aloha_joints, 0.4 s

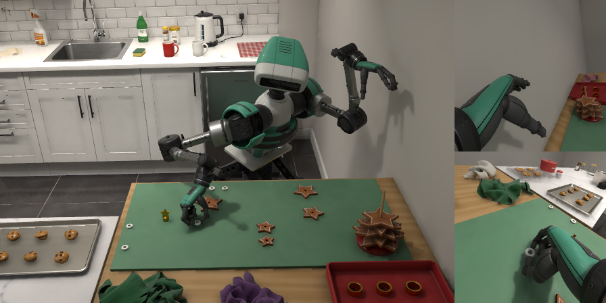R joints 123 134 -96 126 44 -86 102, 283 -651 25, 41 -11 -90, -26 -97 0, 9, tips 18 30 106, 18 65 107, 6 44 68, -10 41 60, -21 40 54. L joints 95 -8 -16 102 10 -108 38, 546 3 391, 51 -38 -77, -84 -6 -53, 96, tips 15 12 123, 21 -106 124, 4 -106 125, -12 -107 122, -28 -104 102. Torso joints 167. Base. Camera 1372 -1541 1093, -63 60 -49, 70 71 -3
[1.651, -0.147, -0.281, 1.772, 0.174, -1.884, 0.656, 1.00, 0.015, 0.012, 0.123, 0.021, -0.106, 0.124, 0.004, -0.106, 0.125, -0.012, -0.107, 0.122, -0.028, -0.104, 0.102, 2.148, 2.333, -1.669, 2.200, 0.768, -1.507, 1.773, 0.10, 0.018, 0.030, 0.106, 0.018, 0.065, 0.107, 0.006, 0.044, 0.068, -0.010, 0.041, 0.060, -0.021, 0.040, 0.054, 0.167, 0.000, 0.000, 0.000]

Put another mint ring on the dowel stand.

[1.642, -0.145, -0.283, 1.776, 0.174, -1.882, 0.656, 1.00, 0.015, 0.012, 0.123, 0.021, -0.106, 0.124, 0.004, -0.106, 0.125, -0.013, -0.107, 0.122, -0.028, -0.104, 0.102, 2.224, 2.097, -1.532, 2.165, 0.903, -1.685, 1.681, 0.06, 0.018, 0.032, 0.106, 0.018, 0.063, 0.107, 0.006, 0.044, 0.067, -0.010, 0.041, 0.061, -0.021, 0.040, 0.055, 0.168, 0.000, 0.000, 0.000]
